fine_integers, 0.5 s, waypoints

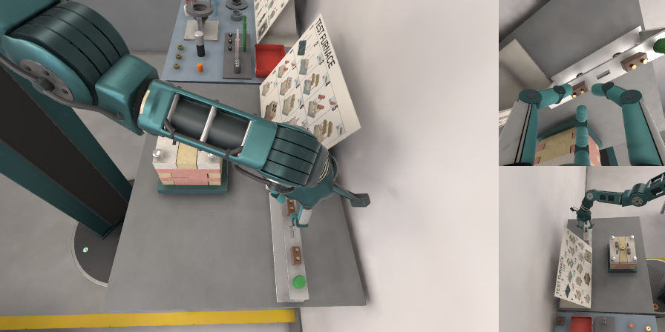R 590 199 134, 0 0 -100, -41 -91 0, 35, tips 0 -26 152, 22 13 153, -22 13 152. Base. Camera 608 -37 605, -26 47 -85, 83 56 5
59013,19935,13427,30701,-6650,-32,3491,0,-2570,15245,2227,1286,15260,-2239,1293,15203,0,0,0

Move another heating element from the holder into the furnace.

59070,19927,10714,30714,-6652,-17,2355,0,-1892,15245,1610,918,15265,-1853,1043,15204,14,-1,0
